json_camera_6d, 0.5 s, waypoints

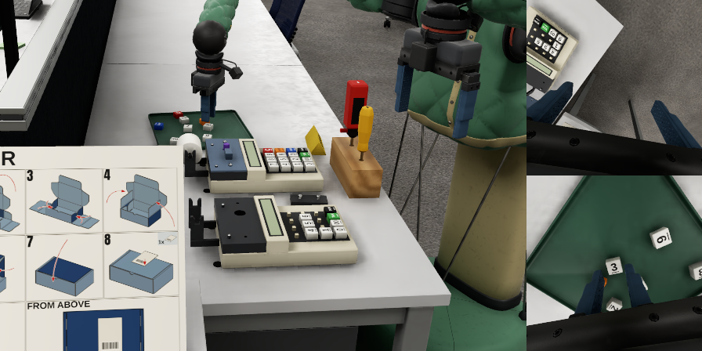R -146 -162 1876, -5 90 43, -31 39 -86, 30. L 249 -89 1050, -5 90 43, 55 38 -75, 110. Base. Camera 711, 5 -90 -43
{"right": {"position": [-0.146, -0.162, 1.876], "rotation": [0.948, 0.178, -0.263, -0.314, 0.392, -0.865], "gripper": 0.030}, "left": {"position": [0.249, -0.089, 1.050], "rotation": [0.836, -0.197, 0.511, 0.546, 0.383, -0.745], "gripper": 0.110}, "base": [0.000, 0.000, 0.000]}

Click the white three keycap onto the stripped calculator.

{"right": {"position": [-0.147, -0.142, 1.885], "rotation": [0.948, 0.178, -0.263, -0.314, 0.392, -0.865], "gripper": 0.030}, "left": {"position": [0.249, -0.089, 1.050], "rotation": [0.836, -0.196, 0.512, 0.546, 0.383, -0.745], "gripper": 0.110}, "base": [0.000, 0.000, 0.000]}
